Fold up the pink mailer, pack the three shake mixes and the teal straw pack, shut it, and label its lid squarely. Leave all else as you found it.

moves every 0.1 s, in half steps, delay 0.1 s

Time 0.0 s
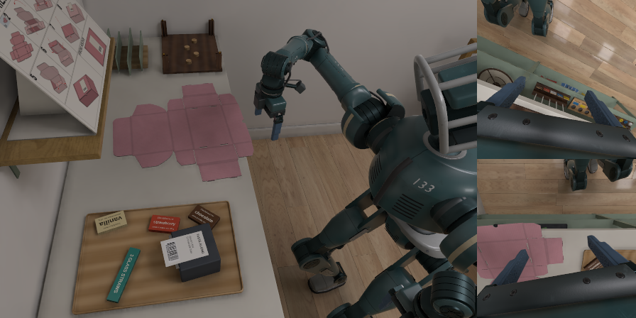C548 R531687454501600500537500407110e567652517 L596697308499600500537500407110e665636279

hold
R500494500 L500494500
R500480500e500482500 L500480500e500482500
R500464500e500464500 L500464500e500464500
R500456500e500454500 L500456500e500454500
R500460500e500458500 L500460500e500458500
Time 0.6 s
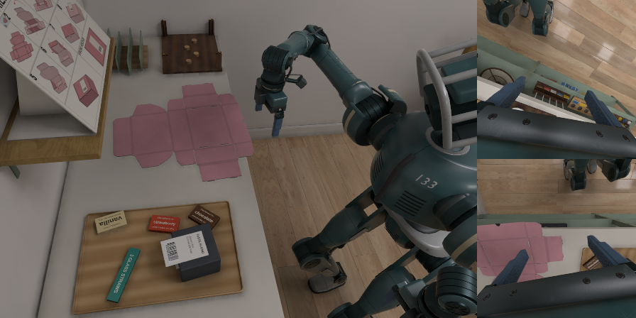C548 R531682454500600500537500407110e567648517 L596691308499600500537500407110e666632279

R500470500e500468500 L500470500e498466499
hold
hold
hold
hold
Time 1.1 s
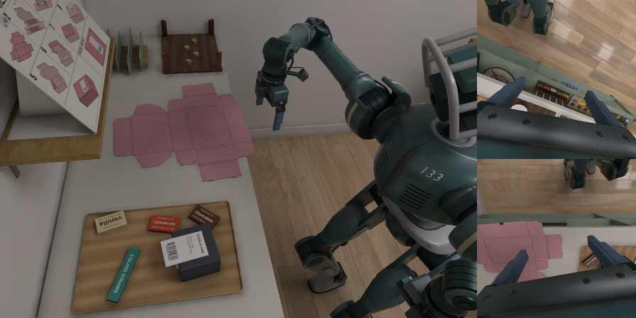C548 R531677454501600501537500407110e567642517 L596686308500600500537500407110e665625279

hold
R507490439470506492474e488504493
R513478376441514482500e478510490
R516460350427520474500e480500486
R514440354425524471500
R507420363427530467500
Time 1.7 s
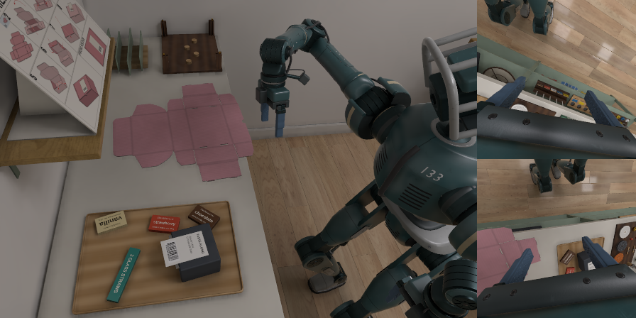C548 R533673434510594468528467410087e564642515 L596686308499600500537500407110e665625279

R500408371427532463500
R488396385430536458500
R475386398432538454500e486494488
R461378415434540451500e487492486
R445378432436542447500e486496488
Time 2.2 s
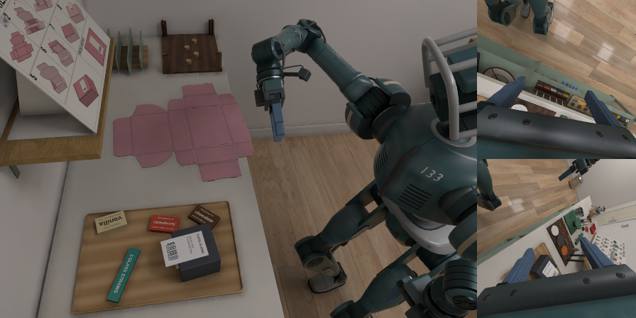C548 R531646400515546413478415451084e559640510 L596686308499600500537500407110e665625279

R428384449439544442500e485500487
R414392465442546440500
R400406482444546436500
R389420497446546433500
R380444512450548430500
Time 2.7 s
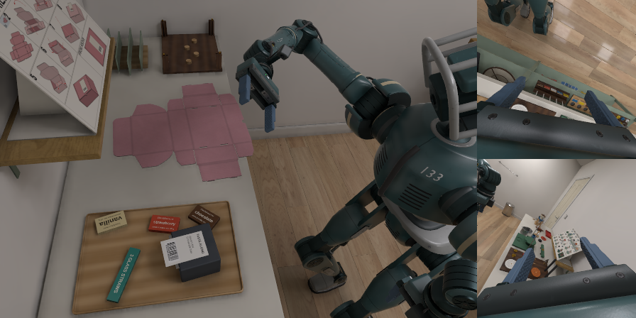C548 R510619390487495401428432513084e555640506 L596686308499600500537500407110e665625279

R379462523453548429500
R378488532455548426500
R379514539459548423500e494476483
R386542546462548421500e495472481
R398566550468548419500e496470479
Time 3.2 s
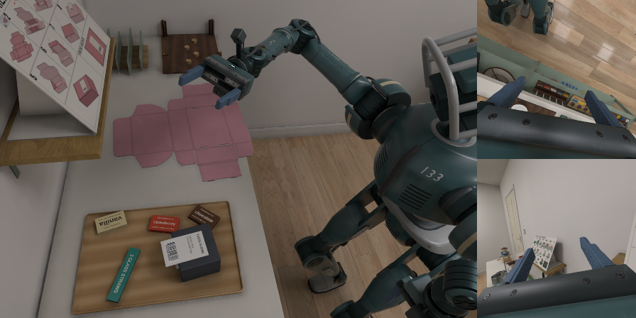C548 R479615397439484422421500562084e552635502 L596686308499600500537500407110e665625279

R415586553472548420500
R432604551475548419500
R454620548480546417500
R478630547485544418500e487494479
R505636544490544416500
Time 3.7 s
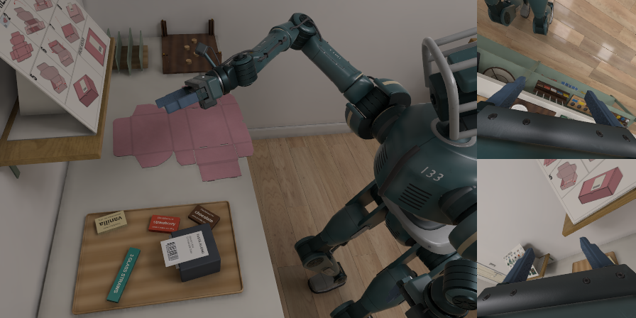C548 R462637409415521452470554578084e551630497 L596686308499600500537500407110e665625279

R528640539495542416500
R555632533499540417500
R574624531502536416500e488494477
R596610529507532414500e488494477
R612594529514528416500e486498476
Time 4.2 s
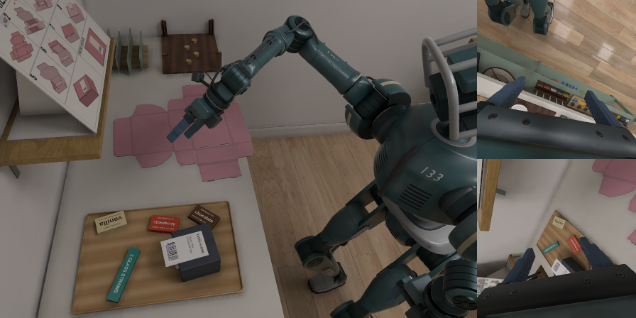C548 R473675420445582482549549572084e547629491 L596686308499600500537500407110e665625279

R624574529518524416500e486500476
R622554528520518421500e486502476
R580526518514510451500
R531508506506502481500
hold
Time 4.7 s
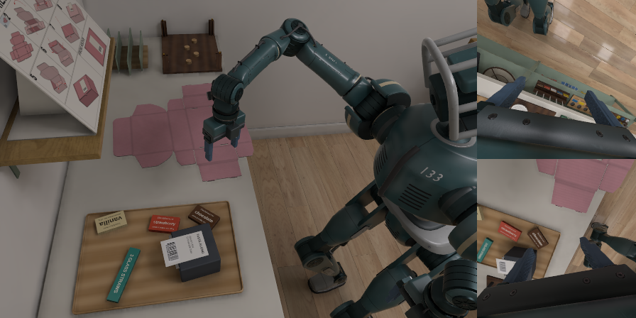C548 R499689426498600499576502565084e545630487 L596686308500600500537500407110e665626279

hold
hold
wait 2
L498500503503496502500
L496500511510488503500
L492500518518480505500e509510496
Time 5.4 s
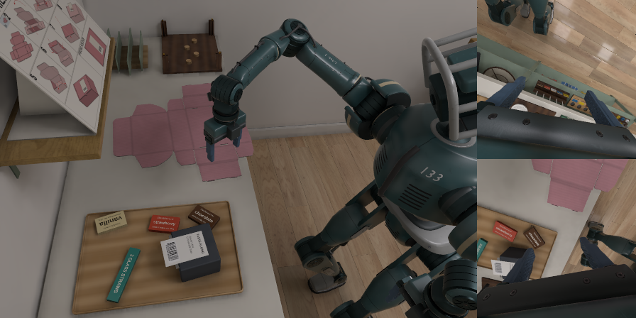C548 R499689426500600500576500565084e545630487 L596686309499600502539502408110e666626279

L488500525525474509500e518514497
L484498532534466513500e523522497
L477492540544456511500e525530493
L470482545551450511500e523536492
L461472549560444509500e524542491
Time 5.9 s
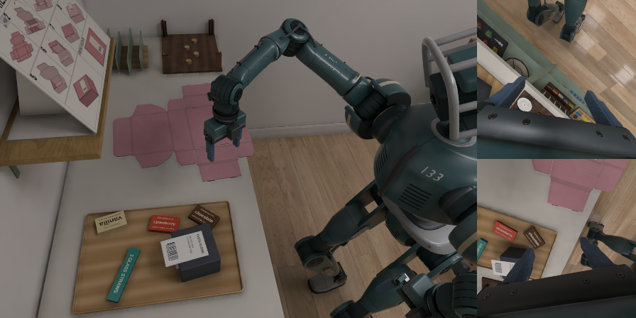C548 R500689426500600500576500566084e544629487 L592685316487596525560528425110e670631278

L453460549569438507500e524552491
L446448545579436503500e522558490
L439434539589434498500e516562488
L431420528600434490500
L429410512608436484500
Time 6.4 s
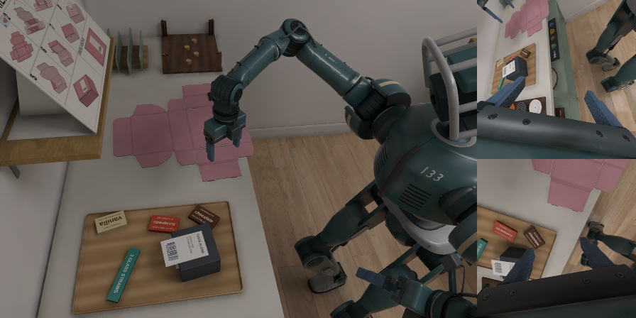C548 R499689426500600500576500565084e544629487 L578671328454558567583556508110e676647275

L426404497618440475500e491574488
L423406481627448467500e481580489
L420416466636456460500e467578486
L417436455638466452500e458570490
L411456454641476442500e441564490
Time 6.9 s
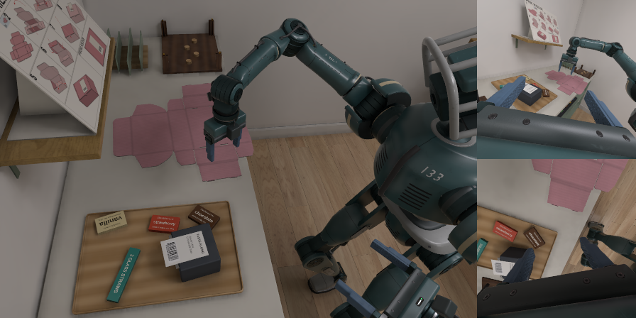C548 R499689426500600500576500565084e544629487 L560650324428500569569489572110e672663272

L404486462642486436500e429556492
L403514477636492430500e422550495
L400544498631498423500e414536497
L402564522627500418500e402524502
L411576543608498416500
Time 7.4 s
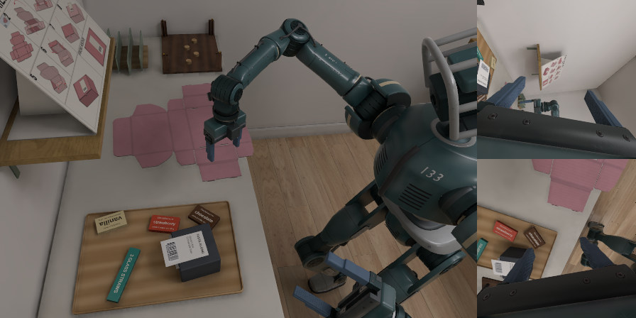C548 R500689426500600500576500566084e545629487 L536649316410479539522402498110e654676270

L427572555582494420500
L444566565557494424500
L466566575540496426500
L489568584527498425500e414462518
L512568588516500424500e419454521
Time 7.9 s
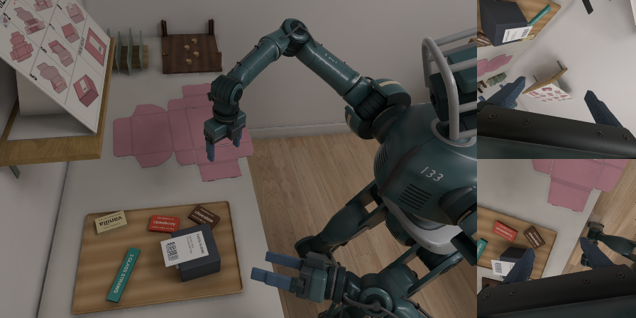C548 R499689426500600500576500565084e544629487 L518668331408522532462435434110e628676273

L532564585506502425500e423448525
L548560578499502428500e431448528
L562554565490502432500e437446531
Re499504502 L571544552483502437500e444446533
L577534539480502442500e450448536
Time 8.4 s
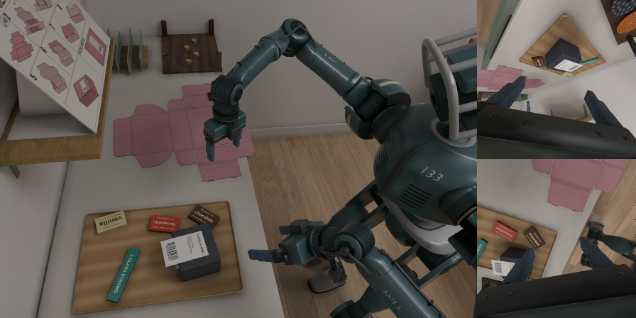C548 R499689426500600500576500565084e545630487 L527684352439572534432475431110e609663280

L576526525477500448500e462444531
L573518514475500451500e466448531
L568508506475500458500e470454532
L563504503476502466500e478460527
L552500497477500471500e481466526
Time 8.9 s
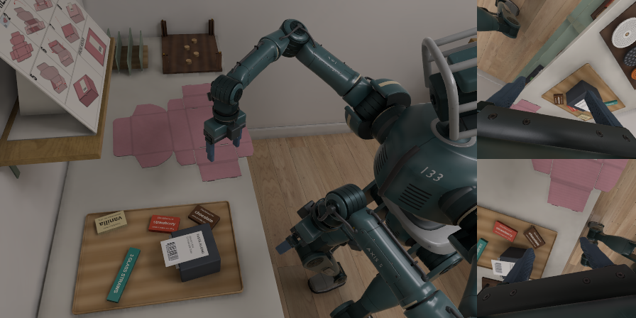C548 R499689426500600500576500565084e544630487 L547690359479596517425495434110e599649289

L544496495480500475500e485470522
L532496496485500482500
L524496495489500487500
L514498496
L505500499498500496500
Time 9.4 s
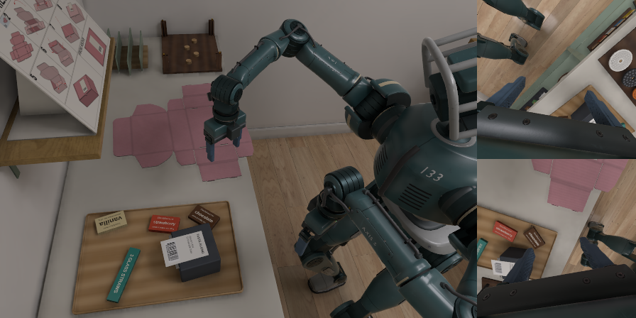C548 R499689426500600500576500566084e544630487 L558689358500600501424500435110e595643294

L500500500
hold
hold
L500500500
B501498498
B503494494
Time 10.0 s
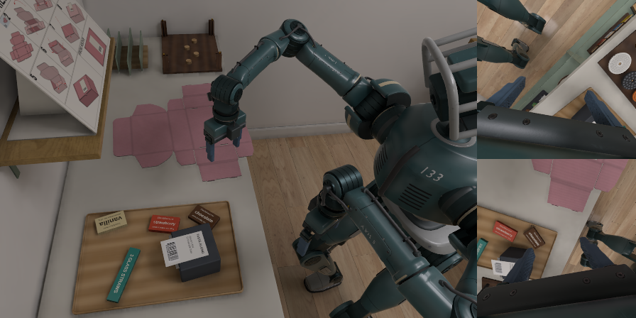C548 R499689426500600500576500565084e544630487 L558689358500600500424500435110e595642294

B505490489
B506485485
B508481481
B510476477
B512472473
